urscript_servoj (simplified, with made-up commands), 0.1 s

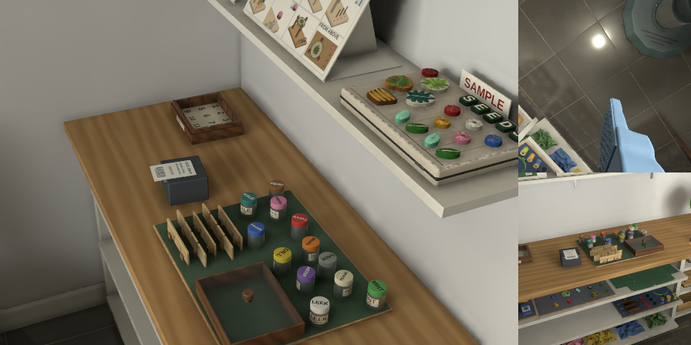R joints 44 18 124 0 38 -44, 338 -297 224, 0 0 -100, 0 100 0, 90. Torso joints 264. Base. Camera 209 -1012 1201, 74 37 -56, 45 -89 1
servoj([0.7659, 0.3179, 2.1590, 0.0003, 0.6655, -0.7662])
rq_move(0)
set_torso([0.264])
set_base([0.000, 0.000, 0.0000])

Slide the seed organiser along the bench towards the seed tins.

servoj([0.7662, 0.3182, 2.1590, -0.0007, 0.6656, -0.7658])
set_base([0.016, 0.000, 0.0000])
